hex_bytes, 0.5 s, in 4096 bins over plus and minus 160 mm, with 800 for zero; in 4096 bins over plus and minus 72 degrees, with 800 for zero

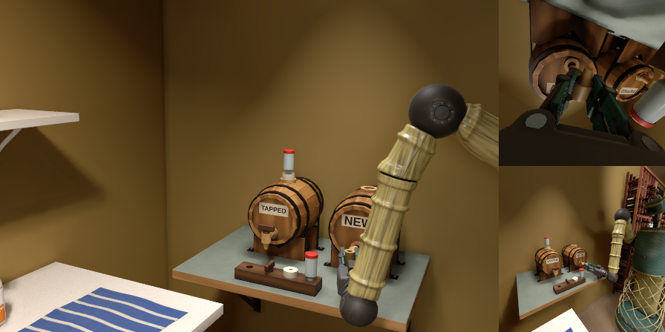R 284 516 1282, 10 -14 99, -99 1 10, 27. Camera 613, 0 20 98, 100 -1 0

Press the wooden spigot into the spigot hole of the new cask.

8207CA89481080C808FFF
